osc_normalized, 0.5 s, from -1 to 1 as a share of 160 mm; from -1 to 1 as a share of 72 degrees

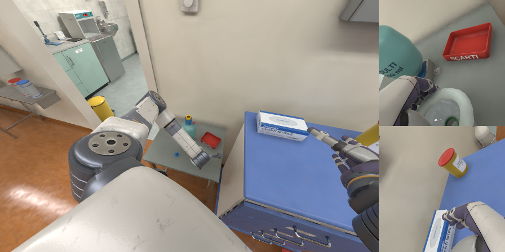R 499 -47 1275, 64 75 -19, 68 -66 -33, 96, tips 15 -12 123, 21 106 124, 4 106 125, -13 107 122, -28 104 102. L 414 294 797, -1 -2 -100, -63 -77 2, 96, tips 14 14 122, 21 -103 124, 4 -95 126, -13 -94 122, -28 -94 107. Base. Head 46 48. Camera 104 57 1530, 46 49 -74, 72 -69 0

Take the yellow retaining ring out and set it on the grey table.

[0.000, 0.000, 0.000, 0.000, 0.000, 0.000, -1.00, 0.000, 0.000, 0.000, 0.000, 0.000, 0.000, 0.000, 0.000, 0.000, 0.000, 0.000, 0.000, 0.000, 0.000, 0.000, -0.002, 0.000, 0.145, 0.000, 0.000, 0.000, -1.00, 0.005, 0.084, -0.050, -0.004, -0.116, -0.069, 0.001, -0.147, -0.059, -0.001, -0.152, -0.057, -0.003, -0.138, -0.089, 0.000, 0.000, 0.000, 0.000, 0.000]
